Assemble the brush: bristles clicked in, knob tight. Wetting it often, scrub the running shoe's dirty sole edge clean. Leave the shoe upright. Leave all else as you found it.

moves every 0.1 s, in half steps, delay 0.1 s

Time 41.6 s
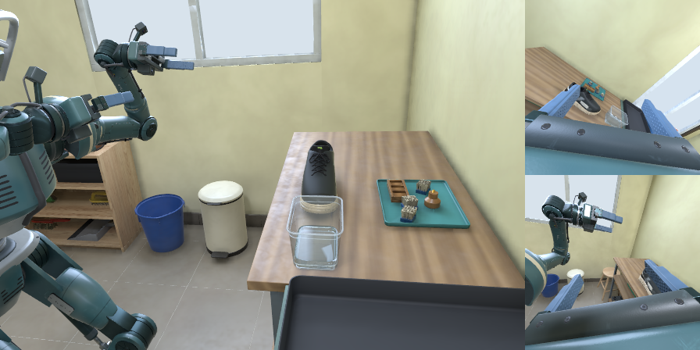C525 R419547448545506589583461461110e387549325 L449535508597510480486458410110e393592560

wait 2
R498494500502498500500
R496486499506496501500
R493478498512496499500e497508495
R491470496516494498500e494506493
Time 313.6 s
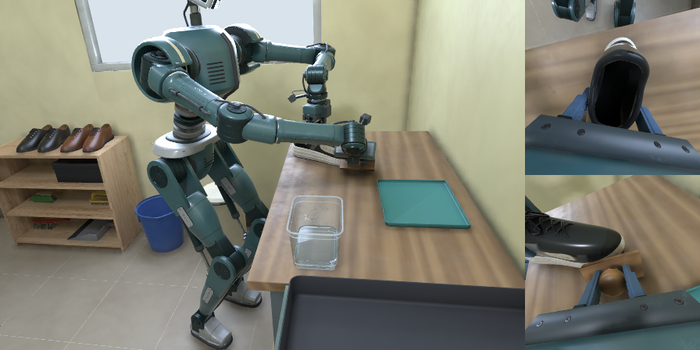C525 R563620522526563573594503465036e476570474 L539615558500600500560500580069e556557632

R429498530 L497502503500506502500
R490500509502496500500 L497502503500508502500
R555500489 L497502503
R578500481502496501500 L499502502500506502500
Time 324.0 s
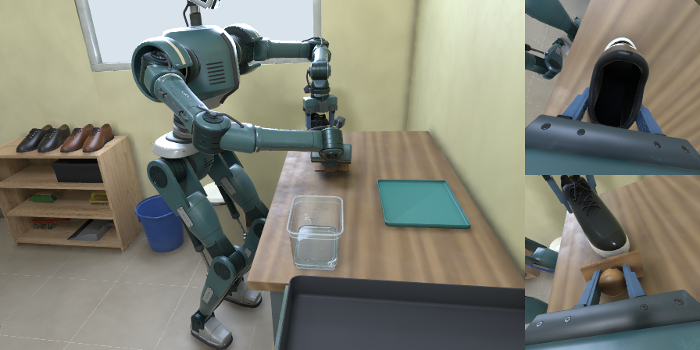C525 R545620521515560579598503479037e466571466 L544615576499600500599501513069e553552651

R572498491 L509500502500508498500
R588496489 L507500502500508498500
R578498491500498498500 L507500502500508498500
R520498499500496498500 L504500501500506498500
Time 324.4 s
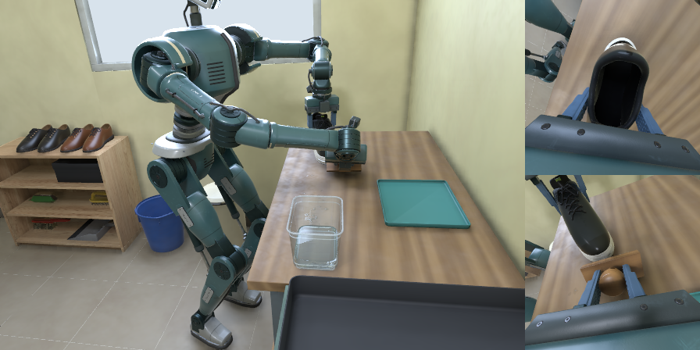C525 R560620519513560579598504481037e480570478 L546615576499600500600501507069e553552651

R453498510500494498500 L504500501500504500500
R414498511502494500500
R408498512502492500500
R457498509
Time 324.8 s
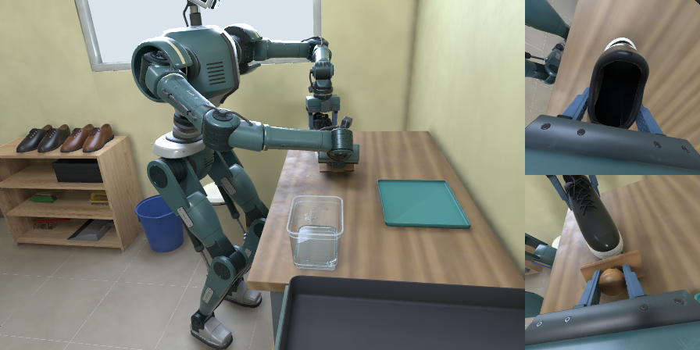C525 R546620521510560580599503485037e467572467 L546615576499600500600501505069e552552651

R531498501
R557496498
R533498500
R509498502
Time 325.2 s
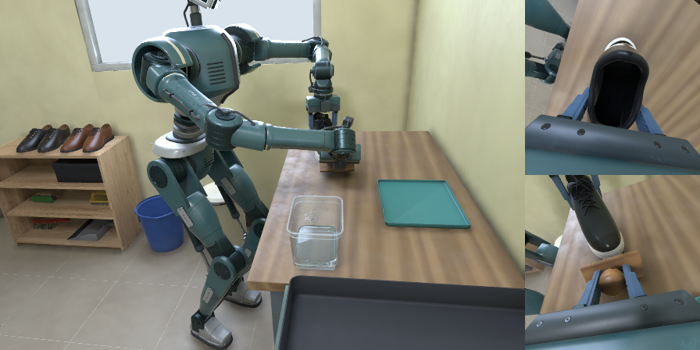C525 R552620520509560580599503486037e473572472 L546615576499600500600501505069e552552652

hold
L500500500500502498500
R501494496
R500488484
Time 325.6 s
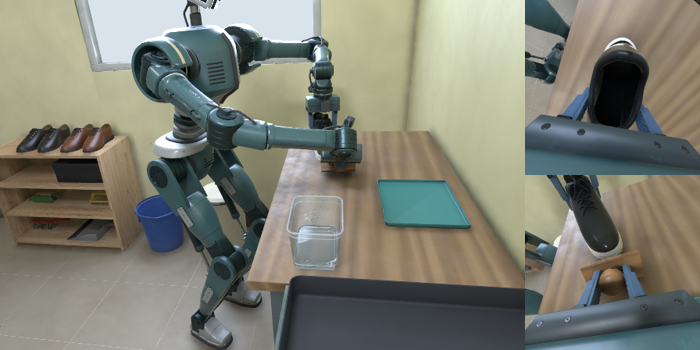C525 R552619520509559580599503487037e473571472 L546615576500600500600500505069e552552652

R496480468498500500500 L498500499500498500500
R493472456496502501500 L493500498500492500500
R493472456494506501500 L486500493500482500500
R490482461490508502500 L479500489500472500500
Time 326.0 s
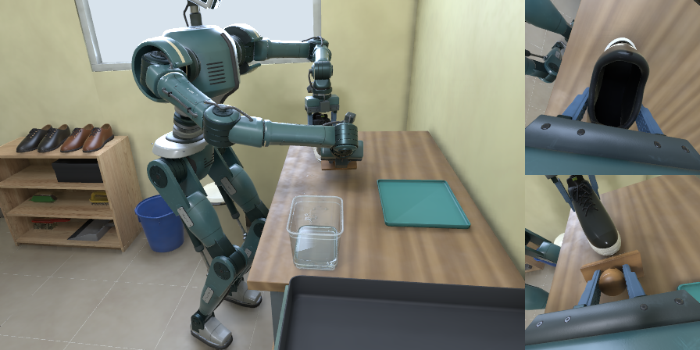C525 R551615513510561579599503485037e472569470 L545615576499600500600501509069e552552651

R490492469496510501500 L476500487500468498500
R491500471508512498500 L476500485501468498500
R494506475514510497500 L480502484500472500500
R495506481514506497500 L487502489500480502500
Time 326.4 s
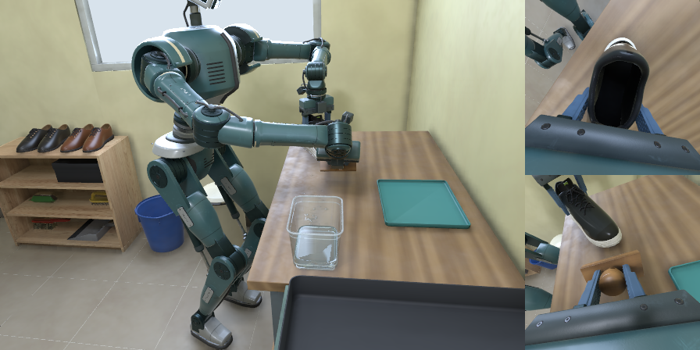C525 R549614505517560579597503477037e466568465 L540615573500600500594500534069e554554647

R498504490510504498500 L494502493500488500500
hold
hold
hold
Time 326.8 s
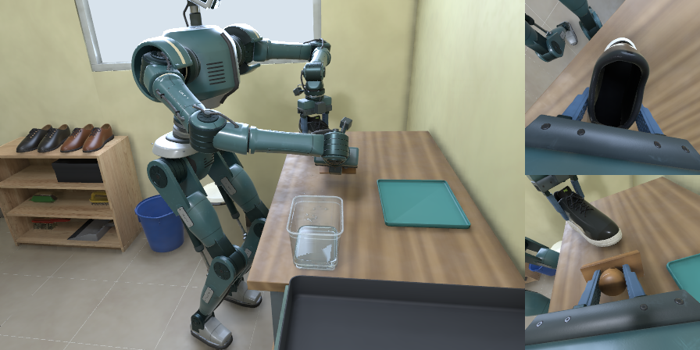C525 R548614504519556581597503475037e464570464 L539615572500600500592500539069e554554646

R501500496499502502500 L502498500
R502500493497506505500 L500494498500498500500
R501500489496512507500 L496492493500490500500
R501500485494514510500e491484488 L493490487500482498500
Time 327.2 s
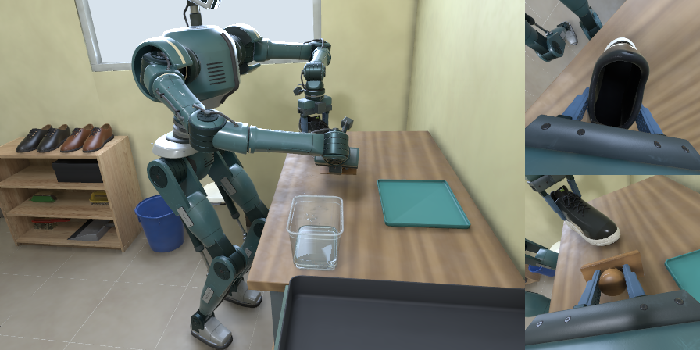C525 R549614503521558579595506470037e463569464 L538614572499600500591500542069e554554646

R500500484492516510500e490480486 L489492480500474498500
R502500481493520512500 L488496476500466498500
R501502479491522513500 L486498475500464500500
R501500477491522513500 L486498475498462500500
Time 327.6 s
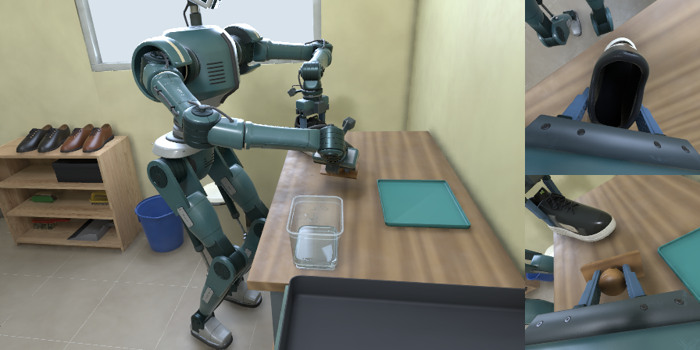C525 R549615499526565572589512457037e461565461 L536614567500600501578499562069e555555640

R501500477491522515500 L487498472498462499500
R501500477491522515500 L487498472500462498500
R503500477491522515500 L488498470500462500500
R501502477491522515500 L488498470498462500500
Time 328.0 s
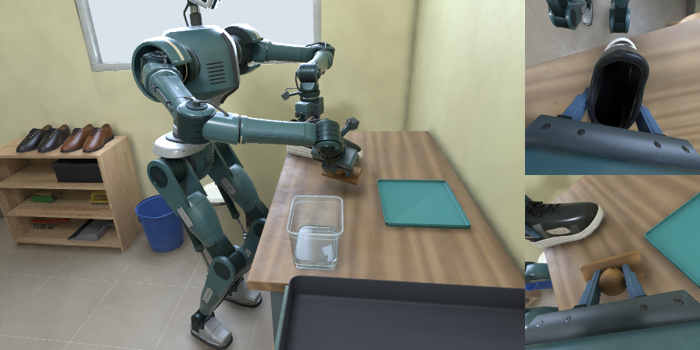C525 R549615494530571564581517444037e459562459 L533614562500600500560500580069e556556635

R501500477491522513500 L491498471498464499500
R499500478491522513500 L491498471500462498500
R500500475491522515500 L492498469500462498500
R501500477491520515500 L492498467500462498500
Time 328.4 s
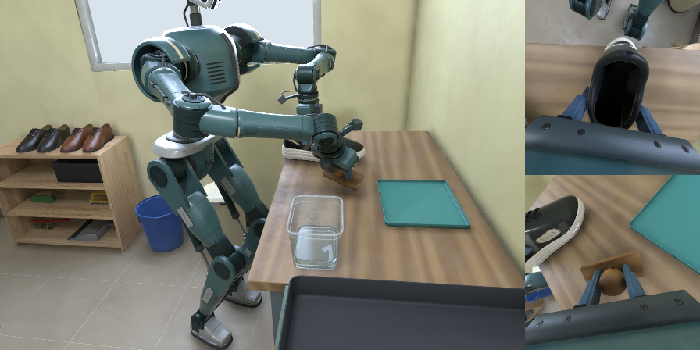C525 R549615489531579553566521428037e458558457 L531614554500600500532500595069e556558626

R501498477491520513500 L494498468500462500500
R499500478489522513500 L496498468500462500500
R498500476491522515500 L497498470500462498500
R499500478491522515500 L496498468500462498500
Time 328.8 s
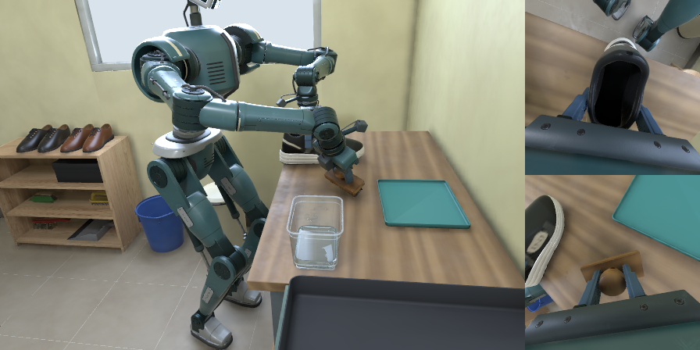C525 R549615484531585542552522417037e459554457 L529614548500600500503500600069e555560619

R499500478491522515500 L498498467498462499500
R499500478491522513500 L500498467498462499500
R498500476491522515500 L501498469500462498500
R498498476489522515500 L501498469500462500500
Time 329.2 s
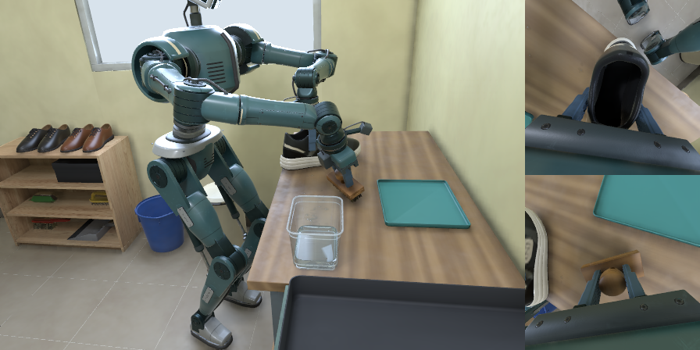C525 R549615480528590533537521410037e460551457 L529614541500600500478500597069e554561614

R496498476489522515500 L503498470500464500500
R497500478491522513500 L503498470500462498500
R499500478491522513500 L503498470500462498500
R498498476491522515500 L505498472500462498500
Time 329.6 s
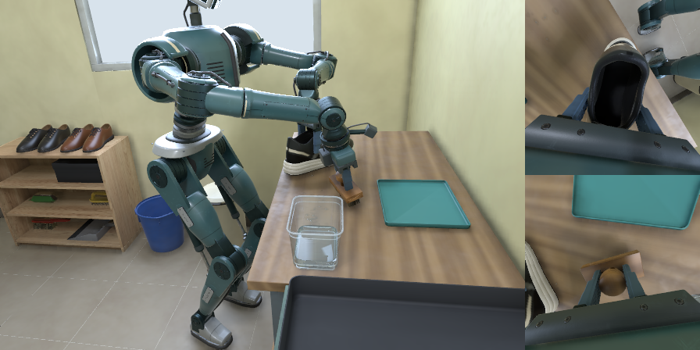C525 R548615475522595522519518404037e462548458 L529614535500600500451500587069e553561608

R498498476491522515500 L507498471500462498500
R497498478491520513500 L507498471500462498500
R497498478489522513500 L508498473500462500500
R497498478491522515500 L508496473500464500500
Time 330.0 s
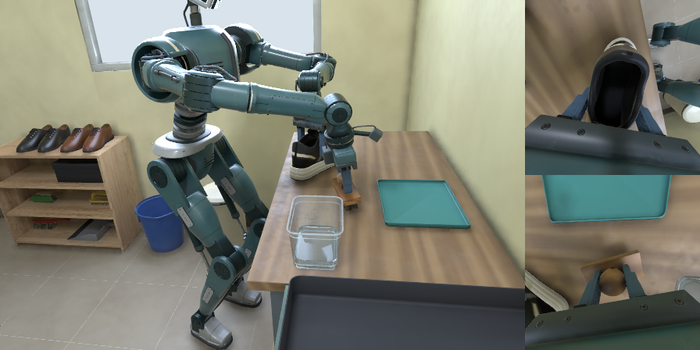C525 R548615469515598513502513401037e466545460 L531614529500600500428500569069e551562602

R497500478491522515500 L510496475500464498500
R495500479491520513500 L510498475500462498500
R497500480491520513500e520488516 L511498477500462500500e495498489
R498502482493518512500 L511498477500462500500e493496479
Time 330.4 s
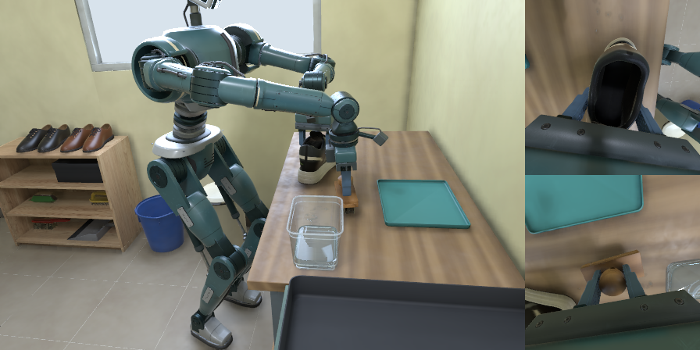C525 R547615465506600505485506401037e470544462 L533614523500600500411500546069e550562598

R499508488494514510500 L511498479501462498500
R498516490495510505500 L511498479501462498500
R497520495497506503500 L512498481500462498500
R500518498 L512496483500462500500
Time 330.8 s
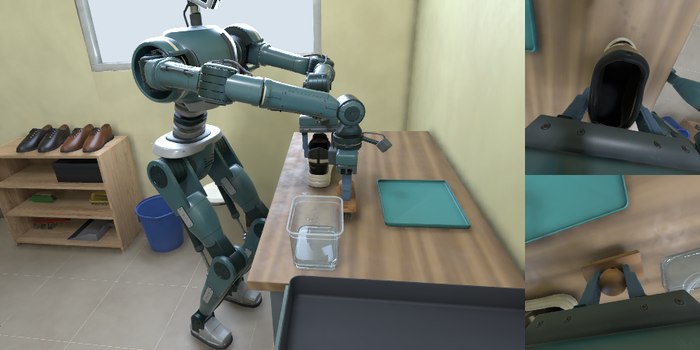C525 R546618462500600500474500403037e474544466 L535614518500600500401500515069e547562593

R500516500 L512498483500462500500
R500512500 L511498485500466500500
R500510500 L506498490500480500500
L503498497500492500500
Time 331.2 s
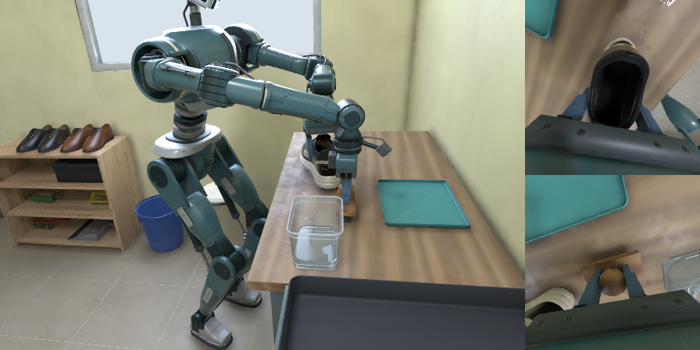C525 R546620462500600500474500403037e474545466 L537613515500600500400500492069e546562590

hold
hold
R498512500 L505500495502484500500
R498514500 L509498487502468500500
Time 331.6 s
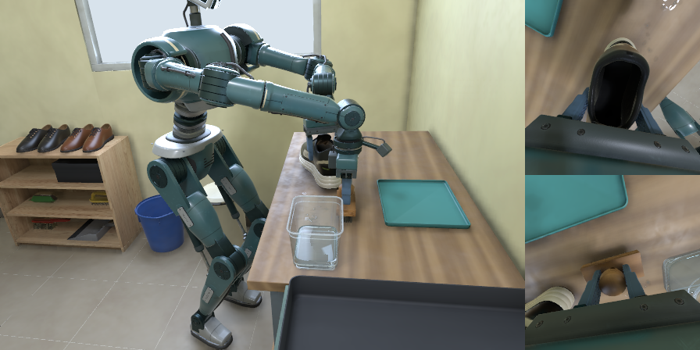C525 R546620462500600500474500403037e474545466 L538613515500600500401500489069e546562590

L513498485500462500500
R498514500500500502500 L513498486500462500500
L512500489500462500500
L512498489500462500500
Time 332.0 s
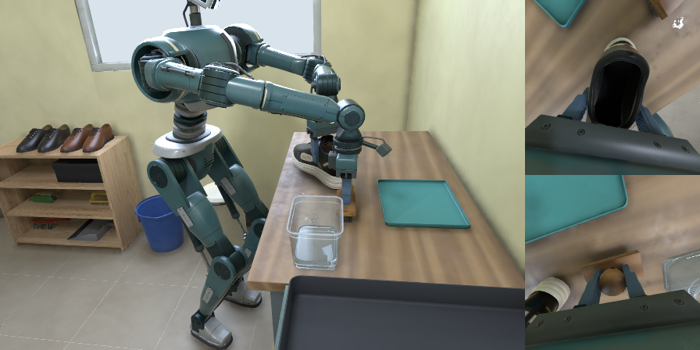C525 R546620462500600500474500403037e474545466 L540613512500600500409500458069e544562587

L512498489500462500500
L510498491500462500500
L508500492500462500500
L508500492500462500500
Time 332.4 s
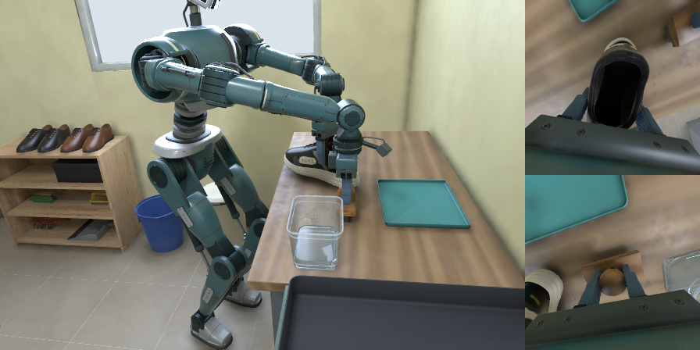C525 R547620462500600500474500403037e474545466 L542613510500600500423500436069e543562586

L509498494500464500500
L507498494500464500500
L507498494500462502500
L505500495500462502500
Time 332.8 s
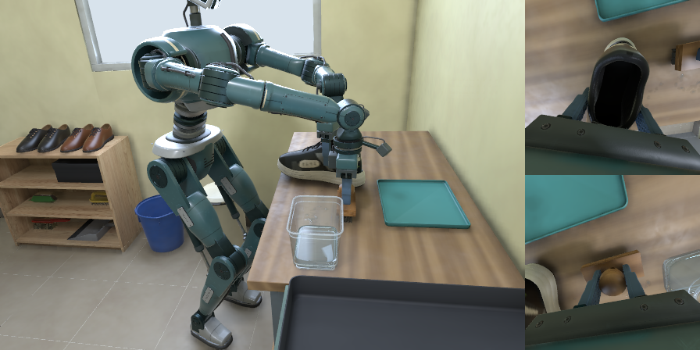C525 R547620462501600500474500403037e474545466 L544613508500600500447500415069e542562584

L505500497500462500500
L503500497502462500500
L501498496500462502500
L501498496500462502500
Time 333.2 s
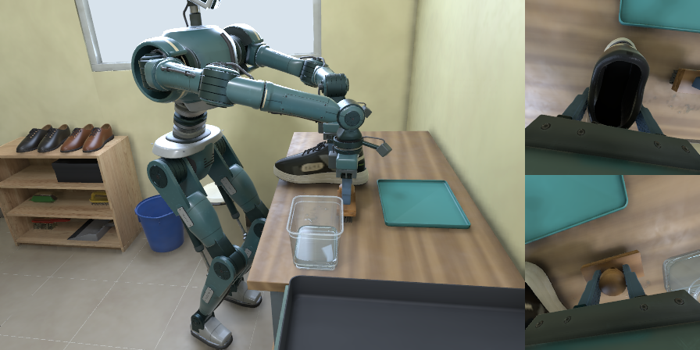C525 R547620462501600500474500403037e474545466 L544613508500600500473500404069e542563583

L501498498500462500500e495508497
L500500498500462500500
L497500497500462500500
L497498497500462500500
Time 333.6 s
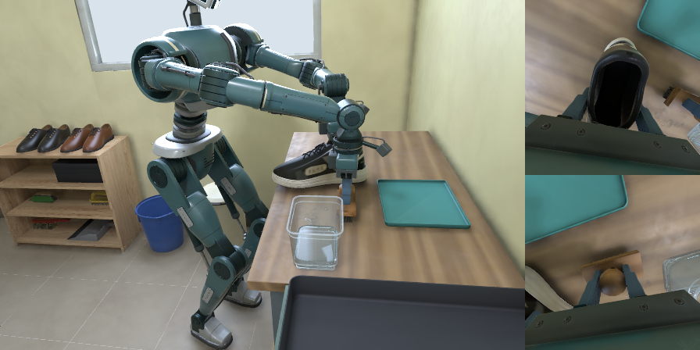C525 R547620462501600500474500403037e474545466 L544613507500600500499500400069e541564583

L495500497500464502500
L493500498500464502500
L493500498500462500500
L493498496500462500500
